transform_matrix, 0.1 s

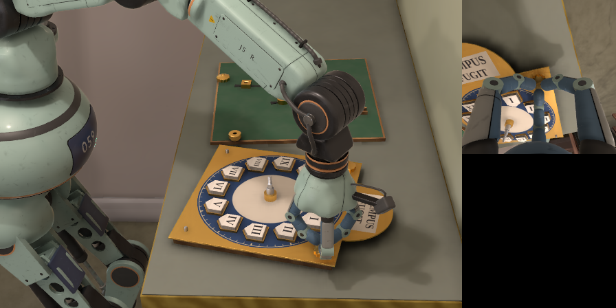R 569 -330 33, -1 1 -100, -79 -61 0, 10, tips 0 -14 133, 11 6 133, -10 6 133. Base. Camera 597 -1147 781, -16 80 -57, 99 16 -5
matrix: 0.609 -0.793 -0.007 0.569 -0.793 -0.609 0.007 -0.330 -0.010 0.001 -1.000 0.033; gripper: 0.010; thumb: 0.000 -0.014 0.133; index: 0.011 0.006 0.133; middle: -0.010 0.006 0.133
base: 0.000 0.000 0.000

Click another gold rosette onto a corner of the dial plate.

gripper: 0.000; thumb: 0.000 -0.009 0.133; index: 0.006 0.003 0.133; middle: -0.005 0.003 0.133
